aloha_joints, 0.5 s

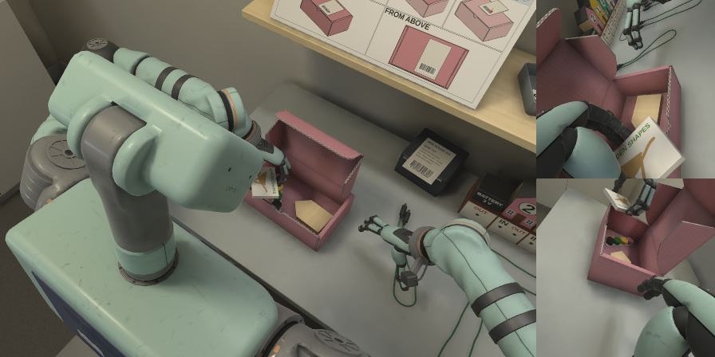R joints 42 84 -40 128 113 -63 9, 373 -219 887, -21 1 -98, 50 86 -10, 81, tips 13 -31 89, 18 110 90, 3 110 91. L joints 73 59 -63 133 90 -79 68, 375 63 913, -19 1 -98, -66 74 14, 51, tips 13 -5 104, 18 -68 105, 4 -69 106. Torso joints 207. Base. Camera -15 -226 1653, 45 32 -83, 59 -81 0
[1.282, 1.028, -1.091, 2.326, 1.568, -1.371, 1.191, 0.64, 0.013, -0.005, 0.104, 0.018, -0.068, 0.105, 0.004, -0.069, 0.106, 0.732, 1.474, -0.700, 2.240, 1.977, -1.101, 0.162, 1.00, 0.013, -0.031, 0.089, 0.018, 0.110, 0.090, 0.003, 0.110, 0.091, 0.207, 0.000, 0.000, 0.000]

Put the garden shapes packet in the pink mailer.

[1.521, 0.667, -1.333, 2.207, 1.416, -1.821, 2.155, 0.46, 0.013, -0.014, 0.104, 0.018, -0.063, 0.105, 0.004, -0.065, 0.105, 0.731, 1.474, -0.700, 2.240, 1.977, -1.100, 0.160, 1.00, 0.014, -0.031, 0.089, 0.018, 0.110, 0.090, 0.003, 0.110, 0.091, 0.207, 0.000, 0.000, 0.000]
